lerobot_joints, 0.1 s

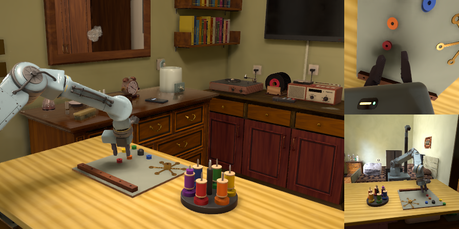R joints -34 61 -43 69 42 60 110, 741 182 57, 29 17 -94, 55 -83 2, 37. Torso joints 528. Base. Camera -86 -806 527, 71 66 -25, 68 -73 1
{"j1.pos": -33.6, "j2.pos": 61.1, "j3.pos": -42.7, "j4.pos": 69.3, "j5.pos": 41.8, "j6.pos": 59.6, "j7.pos": 110.3, "grip.pos": 51, "t1.pos": 528.0, "forward.pos": 0.0, "left.pos": 0.0, "turn_left.pos": 0.0}

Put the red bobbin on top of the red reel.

{"j1.pos": -34.6, "j2.pos": 62.3, "j3.pos": -42.8, "j4.pos": 67.4, "j5.pos": 41.6, "j6.pos": 59.8, "j7.pos": 112.1, "grip.pos": 51, "t1.pos": 528.1, "forward.pos": 0.0, "left.pos": 0.0, "turn_left.pos": 0.0}
